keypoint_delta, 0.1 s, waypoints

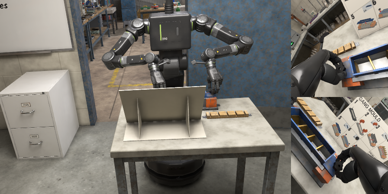R 51 666 1556, 0 100 0, 30 0 -95, 22, tips 9 28 123, 25 65 125, 6 65 125, -10 41 57, -22 41 51. L 361 667 1548, 0 100 0, -24 0 97, 21, tips 22 -30 124, 23 -66 125, 4 -65 124, -10 -41 57, -21 -41 51. Base. Camera 765, -3 40 92, 100 7 0

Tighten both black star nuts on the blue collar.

R499500500506500486498500512t513530488i497488496m499484493r499501500l500500499 L499500499503499486496500514t491470487i498514496m501511495r500498499l500499499 B500500500
